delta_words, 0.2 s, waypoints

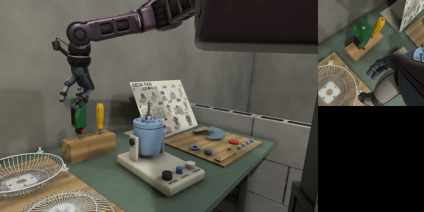R -264 127 640, -39 84 -38, 41 53 74, 36, tips 13 15 104, 20 64 105, 5 64 105, -8 34 55, -18 33 50. Base. Camera 363, 1 20 98, 100 -4 0

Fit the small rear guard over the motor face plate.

R down 6 tipnear 3 cw 10 tipright 1 open 1t500500500i500501500m500500500r500500499l500500500 B500500500
